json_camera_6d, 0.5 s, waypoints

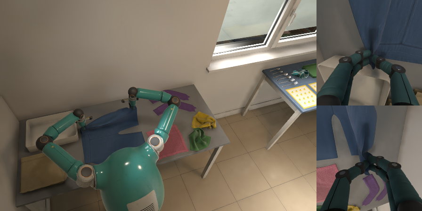R -210 6 1776, -14 43 89, -30 -88 38, 0, tips 0 -7 145, 12 5 145, -12 5 146. L -590 165 1756, -14 46 88, 31 86 -40, 0, tips 0 12 145, 12 -4 147, -12 -5 147. Base. Camera 1567, 7 -65 -76
{"right": {"position": [-0.210, 0.006, 1.776], "rotation": [-0.944, 0.214, -0.252, -0.299, -0.876, 0.378], "gripper": 0.000, "thumb": [0.000, -0.007, 0.145], "index": [0.012, 0.005, 0.145], "middle": [-0.012, 0.005, 0.146]}, "left": {"position": [-0.590, 0.165, 1.756], "rotation": [0.941, -0.209, 0.265, 0.305, 0.863, -0.402], "gripper": 0.000, "thumb": [0.000, 0.012, 0.145], "index": [0.012, -0.004, 0.147], "middle": [-0.012, -0.005, 0.147]}, "base": [0.000, 0.000, 0.000]}

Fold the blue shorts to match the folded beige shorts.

{"right": {"position": [-0.204, -0.001, 1.753], "rotation": [-0.944, 0.218, -0.247, -0.295, -0.894, 0.339], "gripper": 0.000, "thumb": [0.000, 0.020, 0.126], "index": [0.012, -0.015, 0.134], "middle": [-0.012, -0.018, 0.133]}, "left": {"position": [-0.589, 0.166, 1.752], "rotation": [0.941, -0.208, 0.265, 0.298, 0.883, -0.363], "gripper": 0.000, "thumb": [0.000, -0.016, 0.128], "index": [0.012, 0.020, 0.133], "middle": [-0.012, 0.019, 0.133]}, "base": [0.000, 0.000, 0.000]}
